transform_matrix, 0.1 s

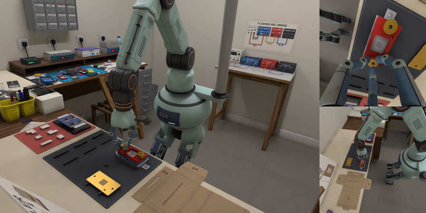R 449 72 48, 0 0 -100, 99 -15 0, 15, tips 0 -15 147, 15 7 146, -13 8 146. Base. Camera 929 559 514, -75 -52 -41, -59 80 6
matrix: 0.152 0.988 -0.002 0.449 0.988 -0.152 0.000 0.072 -0.001 -0.002 -1.000 0.048; gripper: 0.015; thumb: 0.000 -0.015 0.147; index: 0.015 0.007 0.146; middle: -0.013 0.008 0.146
base: 0.000 0.000 0.000

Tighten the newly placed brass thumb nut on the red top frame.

matrix: 0.300 0.954 -0.002 0.450 0.954 -0.300 0.000 0.072 -0.001 -0.002 -1.000 0.049; gripper: 0.000; thumb: 0.000 0.001 0.139; index: -0.005 -0.002 0.135; middle: 0.003 -0.004 0.136
